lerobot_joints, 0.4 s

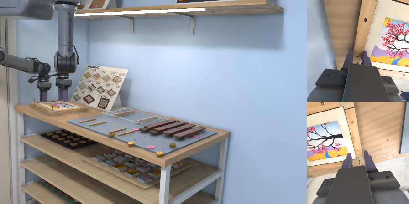R joints -1 1 -48 92 6 -91 61, 304 33 85, 0 0 -100, -32 -95 0, 38. L joints -5 1 8 87 -12 -82 -14, 391 289 33, 0 0 -100, -32 -95 0, 27. Torso joints 619. Base. Camera -899 -1164 402, 88 44 -18, 46 -89 6
{"right_j1.pos": -0.8, "right_j2.pos": 0.9, "right_j3.pos": -47.7, "right_j4.pos": 91.8, "right_j5.pos": 5.8, "right_j6.pos": -90.8, "right_j7.pos": 60.7, "right_grip.pos": 40, "left_j1.pos": -5.2, "left_j2.pos": 1.2, "left_j3.pos": 7.5, "left_j4.pos": 87.3, "left_j5.pos": -12.3, "left_j6.pos": -82.1, "left_j7.pos": -13.8, "left_grip.pos": 29, "t1.pos": 618.5, "forward.pos": 0.0, "left.pos": 0.0, "turn_left.pos": 0.0}

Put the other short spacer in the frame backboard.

{"right_j1.pos": -0.9, "right_j2.pos": 1.0, "right_j3.pos": -47.7, "right_j4.pos": 91.8, "right_j5.pos": 5.9, "right_j6.pos": -90.8, "right_j7.pos": 60.7, "right_grip.pos": 40, "left_j1.pos": -5.0, "left_j2.pos": 0.8, "left_j3.pos": 8.2, "left_j4.pos": 87.1, "left_j5.pos": -12.7, "left_j6.pos": -82.4, "left_j7.pos": -14.2, "left_grip.pos": 71, "t1.pos": 618.5, "forward.pos": 0.0, "left.pos": -0.2, "turn_left.pos": 0.0}
